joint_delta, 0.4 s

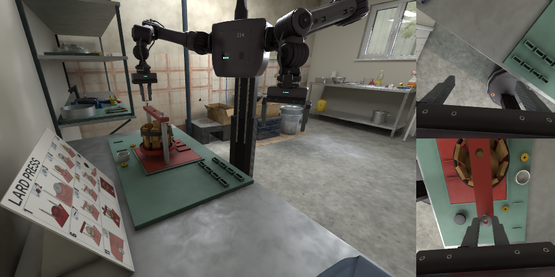R joints 121 62 -126 108 -78 11 -108, 452 -327 292, 0 0 -100, 87 -50 0, 22. L joints 112 53 -124 93 -73 12 128, 505 329 265, 0 0 -100, 0 -100 0, 110. Torso joints 862. Base. Camera 1145 410 451, -81 -45 -36, -49 87 0

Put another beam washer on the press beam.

R495510498502508495494478 B500500500
